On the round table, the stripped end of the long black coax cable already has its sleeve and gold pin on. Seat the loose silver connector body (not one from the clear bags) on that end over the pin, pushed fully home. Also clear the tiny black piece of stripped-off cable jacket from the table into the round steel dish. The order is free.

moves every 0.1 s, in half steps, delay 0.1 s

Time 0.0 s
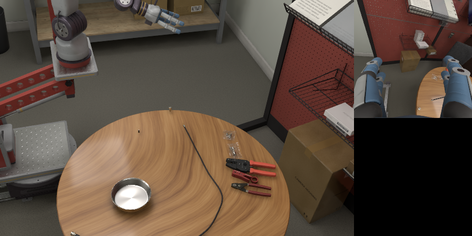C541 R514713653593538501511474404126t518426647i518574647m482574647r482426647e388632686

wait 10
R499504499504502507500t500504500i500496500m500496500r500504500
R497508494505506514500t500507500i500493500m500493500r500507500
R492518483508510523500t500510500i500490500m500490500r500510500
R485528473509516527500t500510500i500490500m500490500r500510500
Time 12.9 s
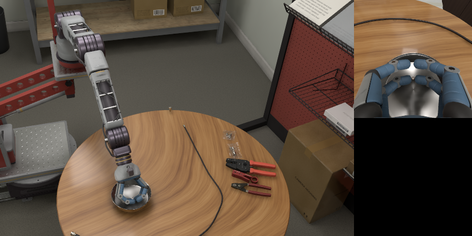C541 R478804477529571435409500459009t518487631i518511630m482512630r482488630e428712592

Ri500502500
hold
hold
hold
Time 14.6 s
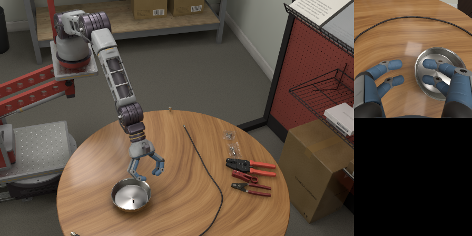C541 R493789500531578446413500450038t518472631i518526631m482527631r482473631e434690605

R549486600513486507500
R548488601513486507500
R544492603511486509500
R541492602510488507500
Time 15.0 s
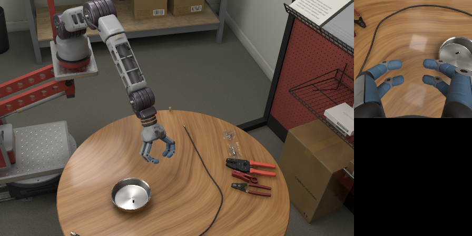C541 R502787519532583455418500443039t518472631i518527631m482527631r482473631e438683612

R538494605510486507500
R534496607511486509500
R529498608511486509500
R527500608511486509500
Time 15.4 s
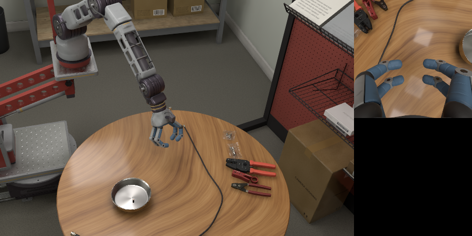C541 R510785540531588463424500435039t518472631i518527631m482527631r482473631e441675621

R522502609511486509500
R520504609511484511500
R515504611511484511500
R512508611511484511500
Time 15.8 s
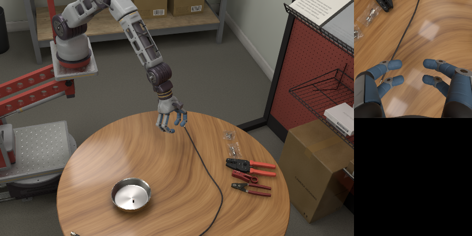C541 R515786562528592473431500428039t518472631i518527631m482527631r482473631e444669631

R508510612511486511500
R504512610511486511500
R500514609510484513500
R494516609511484514500
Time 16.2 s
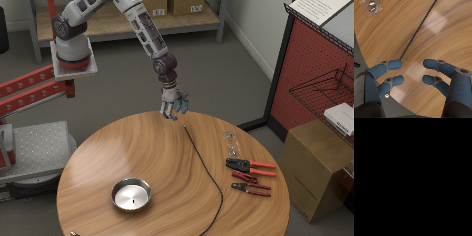C541 R516788588523596483440500420039t518472631i518527631m482527631r482473631e447664642

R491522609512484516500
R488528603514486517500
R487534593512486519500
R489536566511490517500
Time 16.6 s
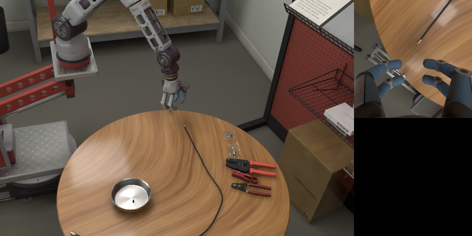C541 R514793610513599493448500414039t518472631i518527631m482527631r482473631e451664649

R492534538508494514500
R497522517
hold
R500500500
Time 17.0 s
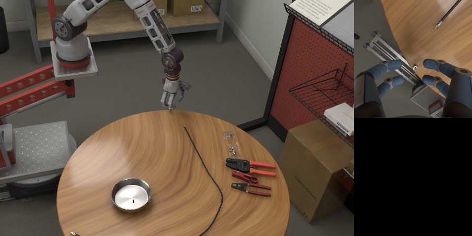C541 R513799617505600498452500412039t518472631i518527631m482527631r482473631e455666650

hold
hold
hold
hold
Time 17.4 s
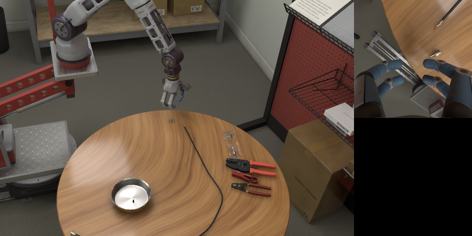C541 R513799617505600498452500412039t518472631i518527631m482527631r482473631e455666649

R500498500500492500500t500504500i500496500m500496500r500503500
R501496501500482500500t500502499i500498499m500498499r500502499
R501492501499474501500t500504499i500495498m500495498r500505498
R503492503499468501500t500502500i500498500m500498500r500502500
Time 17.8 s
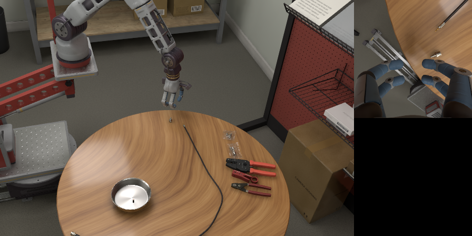C541 R513798617505600498459500409034t518475630i518525630m482524630r482475630e454666649

R503492500499464499500t500499500i500499500m500499500r500501500
R503494500499462499500t500501499i500496499m500496499r500503499
R500494497499462501500t500501501i500499501m500499501r500501501
R501496496499462501500t500501500i500498500m500498500r500502500
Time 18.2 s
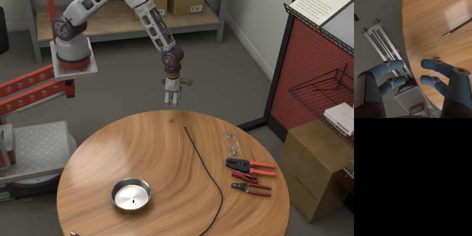C541 R513797617506600498483499402030t518476630i518522629m482521629r482478629e454665650

R502498493500462500500t500503500i500496499m500496499r500505499
R502500493500462500500t500501500i500499500m500499500r500501500
R500502492499462501500i500502501m500502501r500499501
R500504492499462501500i500503501
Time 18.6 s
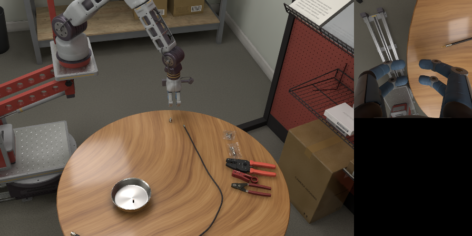C541 R514797616505600499513498401026t518478630i518520630m482520630r482480630e454666649

R500504492500462500500
R499506490500462500500
R499506490500462500500
R499508490499462501500
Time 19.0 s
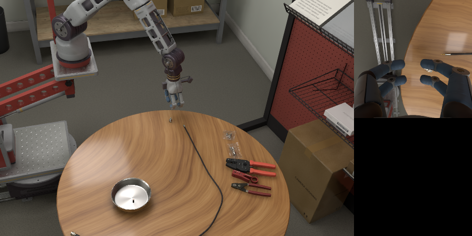C541 R513797614505600500536498407028t518478630i518522630m482522631r482478631e454667648

R499508487500462500500
R499510487500462500500
R496510487500462500500
R497510489499462501500
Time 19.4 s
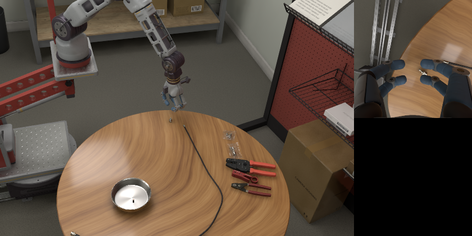C541 R513799612505600501559498420028t518478630i518522630m482522631r482478631e455668646

R497510489500462500500
R497512489501462501500
R496512490501462501500
R496512490500462500500
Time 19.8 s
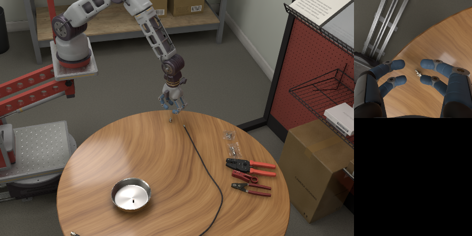C541 R512801610503600502579499438028t518478630i518522630m482522631r482478631e455670644

R496512490500462500500
R494512491501462501500
R496514493501462501500
R496512496501462499500
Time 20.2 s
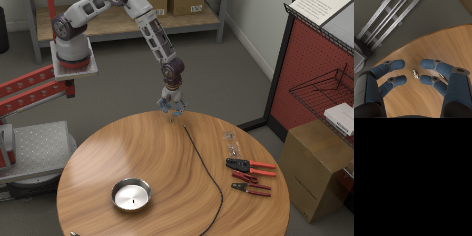C541 R512804608502600503592499462028t518478630i518522630m482522631r482478631e456672642

R496512496501464499500
R494510497503466500500
R496510499501474501500
R497506500501482501500
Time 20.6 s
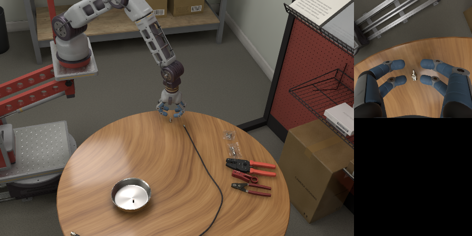C541 R511806607501600505599500486028t518478630i518522630m482522631r482478631e457674640

R499504501500490500500
hold
R500500500
hold
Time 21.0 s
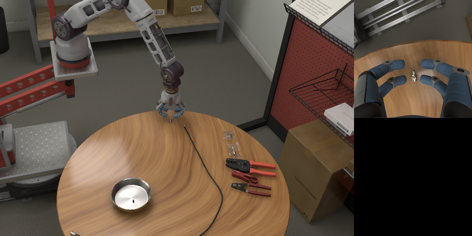C541 R510807607501600505600500492028t518478630i518522630m482522631r482478631e457675640

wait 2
R500502500t500503500i500497500m500497500r500503500
R500506497t500503499i500497499m500497499r500503499
R500510494500498500500t500502500i500499500m500499500r500501500
R500510492i500499500m500499500r500501500
R502508490500498500500t500499501
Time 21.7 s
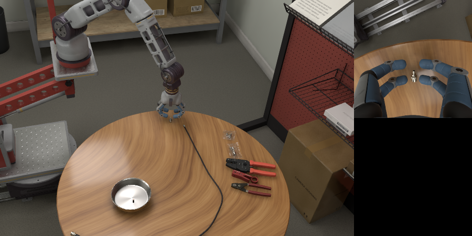C541 R510808607501600505600500492023t518481630i518520630m482520630r482481630e457676639

R502508490500498500500t500499500i500498500m500498500r500502500
R502510493500498500500t500500501i500500501m500499500r500500501
R500512497500498500500t500501500r500500501
R501512499r500499500
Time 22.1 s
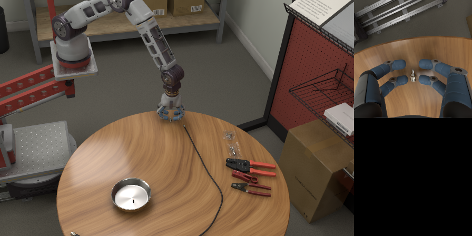C541 R511810605501600505600500494023t518480631i518519630m482519630r482482630e458678638

R500510500
R500508500
R500508500
R500508500
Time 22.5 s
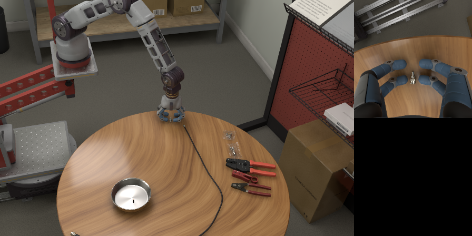C541 R511812605501600505600500494023t518481631i518519631m482519630r482481631e459679637

R500506500
R500500500
Rm500501501r500500501
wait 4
R500500500t500504500i500496499m500497500r500503500
Rt500505500i500494499m500495500r500505500
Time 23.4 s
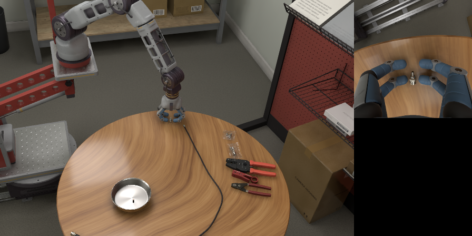C541 R511812605501600505600500494023t518481631i518519631m482519630r482481630e459679637

R499500499
Rt500503500i500495500m500495500r500505500
Rt500503500i500495500m500495500r500505500
Rt500503500i500495500m500495500r500505500
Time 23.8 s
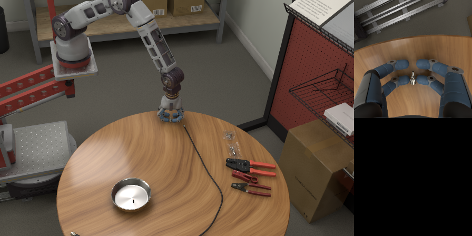C541 R511812605501600505600500494012t518486631i518514630m482514630r482486630e459679637

Rt500503500i500495500m500501500r500499500
Rt500504500i500495500
Rt500504500i500495500m500501499r500499499
Rt500504500i500496500
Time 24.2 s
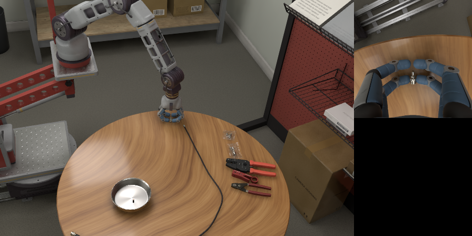C541 R511812605501600505600500494003t518490631i518508630m482514631r482486631e459679637

Rt500504500
Rt500500499i500499500m500499500r500501500
Rt500501498i500497497m500497498r500503498
R503498500499504499500i500496497
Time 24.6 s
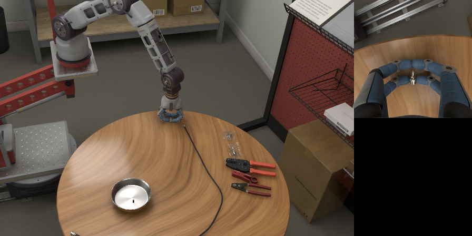C541 R511812605501600505600500494000t518492631i518506631m482514630r482486630e459679637

R503494500496510496500i500496498m500496499r500504499
R501490499494518491500m500497499r500503499
R503488497493526487500
R504488493492532486500
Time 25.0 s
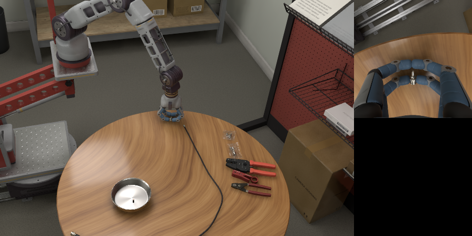C541 R511811604505600502599495486000t518492630i518505630m482513630r482487630e458677638

R506488492492534486500
R504488490492534483500
R503490489493534482500
R504488485493534482500
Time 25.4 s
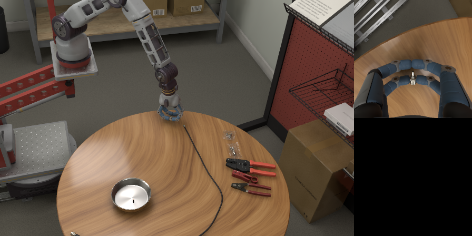C541 R513808602517598493590482461000t518492630i518505630m482513630r482487630e455672639

R506490483495534483500
R504490485495534483500
R505490482495534480500
R503490480495532480500i500498499
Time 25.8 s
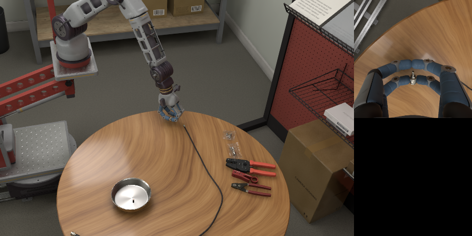C541 R514806599526596486577471444000t518492630i518505630m482513630r482487630e453670640

R502494479496532482500t500501499
R505494479497532480500
R503494477497534480500
R502494476496532479500
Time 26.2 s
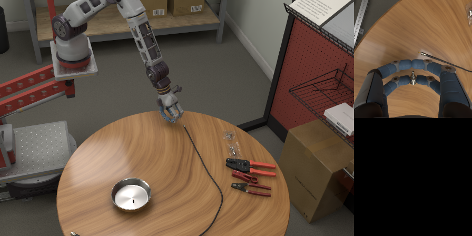C541 R515804594535590475555459427000t518492630i518505630m482513630r482487630e451669640

R503494475498532477500
R502496476499530476500
R500496475499530476500
R499496473499532476500
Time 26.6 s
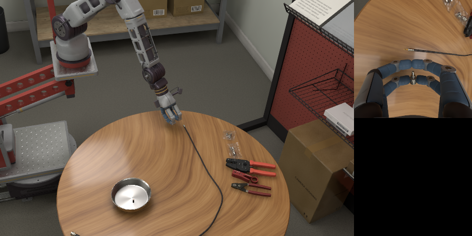C541 R515803588543584466531451419000t518492630i518505630m482513630r482487630e451669638

R500496472499532476500
R500496472499530476500
R502496473500528475500
R499498473500528475500
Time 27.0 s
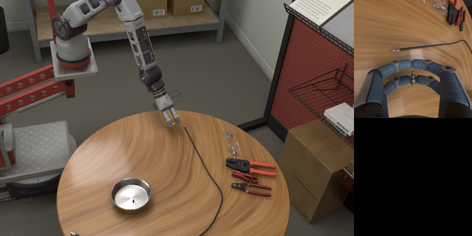C541 R516802582548576456504448415000t518492630i518505630m482513630r482487630e451671637

R498498475500528475500
R498500475502528473500
R498500475500528472500
R498500475500526472500
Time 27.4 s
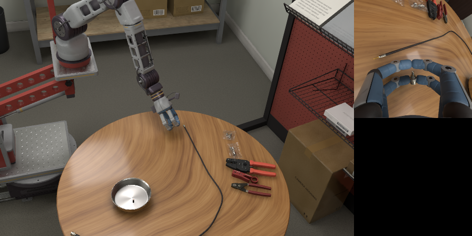C541 R516802578552568448481450415000t518492630i518505630m482513630r482487630e452673635

R499500476500526472500
R498502475502524470500
R498502477500524469500
R496502479502524467500
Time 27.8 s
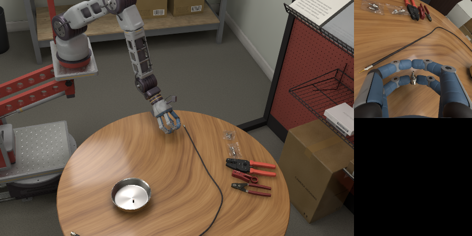C541 R515801571555556438454459421000t518492630i518505630m482513630r482487630e454678632

R496504482502522467500
R495504483502520467500
R496506484502520467500
R495506486502520467500t500502499
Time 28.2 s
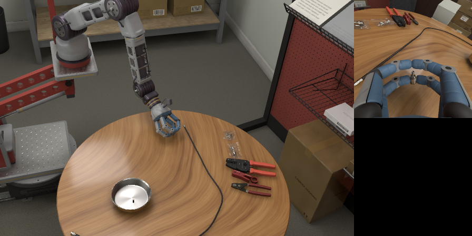C541 R514802568557545431435473429000t518492630i518505630m482513630r482487630e457684629

R496508487501518466500
R494508491501516466500
R496508493502514467500
R494506494502512470500
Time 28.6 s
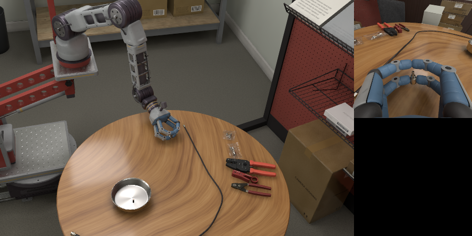C541 R513803566557534425424489436000t518492630i518505630m482513630r482487630e460690628

R497504497500508477500
R497504500500506486500
Rt500501499
hold
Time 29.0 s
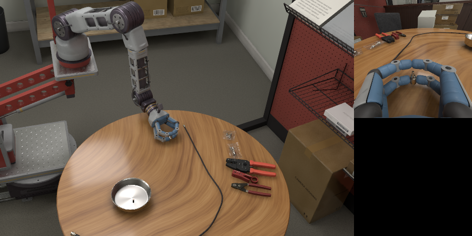C541 R513804565557526422419500441000t518492630i518505630m482513630r482487630e462695626

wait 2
R500504500
R500508500
R500510500
R500508500
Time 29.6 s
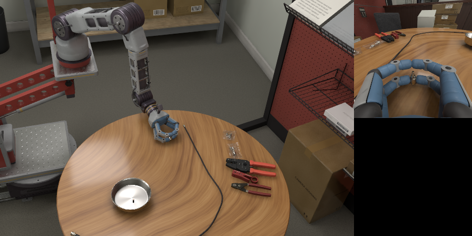C541 R513805565557526422419500441000t518491630i518505630m482513630r482487630e462696626

hold
R500504500t500502499
R500504500
R500506500
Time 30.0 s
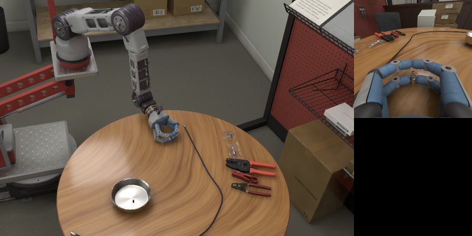C541 R513806565557526422419500441000t518492630i518505630m482513630r482487630e463697626

R500506500
R500500500
hold
hold
